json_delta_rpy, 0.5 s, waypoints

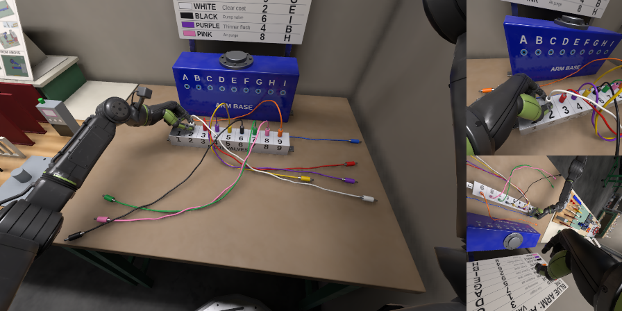R 633 -160 475, 80 -2 -60, -39 74 -54, 15, tips 15 26 124, 15 68 125, 6 44 74, -10 40 66, -21 39 60. L 634 54 58, -15 -69 -71, -97 25 -5, 0, tips 20 -38 123, 16 -59 126, 7 -45 62, -10 -43 56, -22 -42 51. Base. Head -8 49. Camera 100 -10 505, 65 -9 -75, -14 -99 0

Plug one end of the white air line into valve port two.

{"right": {"position": {"x": 2.0, "y": -0.3, "z": 0.0}, "rotation": {"roll": 0.3, "pitch": 0.1, "yaw": 0.0}, "grip": 0.16, "thumb": {"thumb_x": 0.2, "thumb_y": 0.1, "thumb_z": 0.0}, "index": {"index_x": 0.2, "index_y": -0.9, "index_z": -0.1}, "middle": {"middle_x": -0.4, "middle_y": -0.4, "middle_z": -0.7}, "ring": {"ring_x": 0.0, "ring_y": 0.2, "ring_z": 0.4}, "little": {"little_x": 0.3, "little_y": 0.1, "little_z": 0.1}}, "left": {"position": {"x": 4.0, "y": -0.6, "z": 10.0}, "rotation": {"roll": 1.1, "pitch": 1.1, "yaw": -0.4}, "thumb": {"thumb_x": -1.8, "thumb_y": -24.4, "thumb_z": -10.9}, "index": {"index_x": 5.6, "index_y": 30.5, "index_z": -14.5}, "middle": {"middle_x": 0.0, "middle_y": 0.0, "middle_z": -0.1}, "ring": {"ring_x": -0.2, "ring_y": -0.3, "ring_z": -0.2}, "little": {"little_x": 0.4, "little_y": 0.0, "little_z": 0.0}}, "base": {"forward": 0.1, "left": 0.4, "turn_left": 0.0}, "head": {"pan": 0.0, "tilt": -0.2}}
